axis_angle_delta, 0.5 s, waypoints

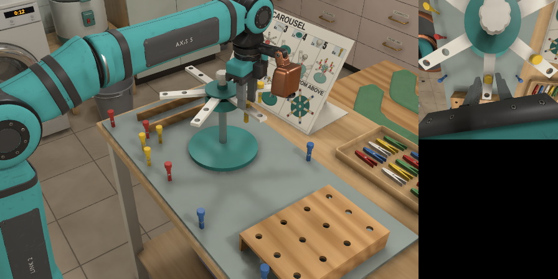R 619 232 228, 0 -1 -100, 81 59 0, 31. Camera 297 -625 807, 20 77 -61, 96 -27 -3

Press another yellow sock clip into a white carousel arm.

position: -1.9 0.7 2.8; rotation: 0.25 0.12 -0.96 2.6; gripper: 3.5
